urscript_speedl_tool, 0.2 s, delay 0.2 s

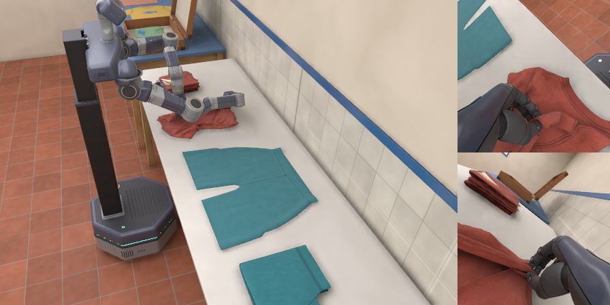R 5 1191 1961, -10 91 40, -23 -41 88, 0, tips 16 42 122, 21 58 125, 4 57 125, -13 53 122, -28 55 109. L -262 1166 1816, -12 93 35, -29 -37 88, 0, tips 16 -41 123, 22 -56 126, 5 -55 125, -13 -50 122, -28 -52 109. Base. Camera 1226, 1 62 79, 100 -1 0

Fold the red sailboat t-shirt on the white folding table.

speedl(in_tool([-0.003, -0.010, 0.009, -0.07, 0.01, 0.01]), a=5) # right
rq_move(255) # right
set_thumb([0.000, 0.000, 0.000]) # right
set_index([0.000, 0.000, 0.000]) # right
set_middle([0.000, 0.000, 0.000]) # right
set_ring([0.000, 0.000, 0.000]) # right
set_little([0.000, 0.000, 0.000]) # right
speedl(in_tool([0.000, -0.017, 0.032, -0.12, 0.00, 0.00]), a=5) # left
rq_move(255) # left
set_thumb([0.000, 0.000, 0.000]) # left
set_index([0.000, 0.000, 0.000]) # left
set_middle([0.000, 0.000, 0.000]) # left
set_ring([0.000, 0.000, 0.000]) # left
set_little([0.000, 0.000, 0.000]) # left
set_base([0.000, 0.000, 0.00])
